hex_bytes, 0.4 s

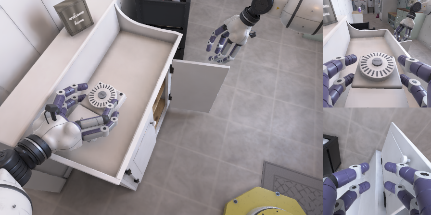R 287 869 767, -41 91 -4, 9 0 -100, 39, tips 29 -32 234, 29 32 234, -29 32 234, -29 -33 234. L -243 650 352, 45 39 80, 87 0 -49, 109, tips 29 68 234, 29 -67 234, -29 -75 235, -29 75 234. Camera 1432, -1 89 45, 100 1 0

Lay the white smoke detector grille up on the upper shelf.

7FE8008018008007FFCD58008008008008008008008008008008008008CC8A678580180080075080080080080080080080084E7F58007BB7F7
